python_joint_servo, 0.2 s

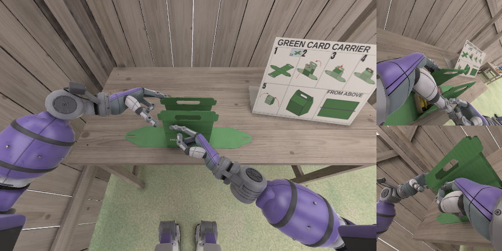R joints 21 44 -50 130 -34 -9 137, 319 46 929, 0 99 -17, 99 2 10, 0, tips 33 78 94, 28 110 121, 5 40 64, -9 38 59. L joints 34 46 -13 119 95 -54 36, 417 84 986, -30 -88 -37, -95 27 12, 88, tips 15 4 125, 24 -98 126, 6 -99 125, -10 -40 66. Torso joints 437. Base. Head 0 57. Camera 154 0 1307, 55 0 -84, 0 -100 0
right.servo_j([0.375, 0.776, -0.881, 2.261, -0.601, -0.150, 2.396])
right.gripper.move(0.000)
right.move_thumb(0.033, 0.078, 0.094)
right.move_index(0.028, 0.110, 0.121)
right.move_middle(0.005, 0.040, 0.064)
right.move_ring(-0.009, 0.038, 0.059)
left.servo_j([0.586, 0.806, -0.233, 2.071, 1.650, -0.949, 0.628])
left.gripper.move(0.088)
left.move_thumb(0.015, 0.004, 0.125)
left.move_index(0.024, -0.098, 0.126)
left.move_middle(0.006, -0.099, 0.125)
left.move_ring(-0.010, -0.040, 0.066)
torso.move(0.437)
base.move(0.000, 0.000, 0.000)
head.move(0.000, 0.994)

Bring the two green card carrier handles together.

right.servo_j([0.383, 0.781, -0.889, 2.264, -0.592, -0.158, 2.398])
right.move_index(0.029, 0.110, 0.121)
right.move_ring(-0.010, 0.037, 0.059)
left.servo_j([0.463, 0.807, -0.208, 2.200, 1.423, -0.782, 0.780])
left.gripper.move(0.081)
left.move_thumb(0.015, 0.000, 0.126)
left.move_index(0.023, -0.097, 0.126)
left.move_middle(0.006, -0.096, 0.125)
left.move_ring(-0.010, -0.040, 0.063)
